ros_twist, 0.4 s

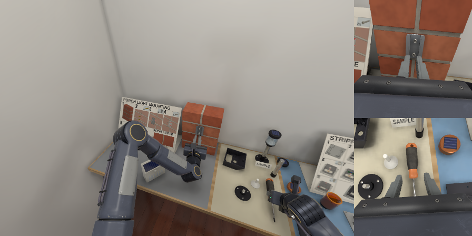R 525 -281 58, 62 0 -79, 0 -100 0, 48. L 662 120 164, 100 9 0, 9 -100 -1, 14. Base. Camera 56 28 746, 76 27 -59, 33 -94 0

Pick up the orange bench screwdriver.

right_twist: {linear: {x: 0.025, y: 0.003, z: -0.064}, angular: {x: 0.00, y: 0.03, z: 0.00}}
right_gripper: {position: 0.048}
left_twist: {linear: {x: 0.000, y: 0.000, z: 0.000}, angular: {x: 0.00, y: 0.00, z: 0.00}}
left_gripper: {position: 0.014}
cmd_vel: {linear: {x: 0.000, y: 0.000}, angular: {z: 0.000}}
